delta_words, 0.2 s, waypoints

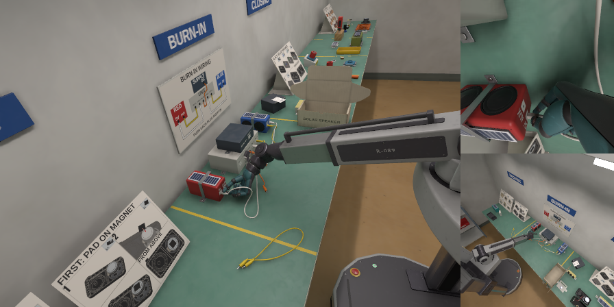R -130 735 765, -94 2 -34, 10 98 -20, 0, tips 13 44 121, 17 61 122, 6 33 71, -8 29 63, -17 31 56. Base. Camera 785, -9 58 81, 99 15 0

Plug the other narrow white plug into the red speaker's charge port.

R right 1 away 1 tipaway 0 open 1t503511495i501488497m501499498r500500499l500500502 B500499500
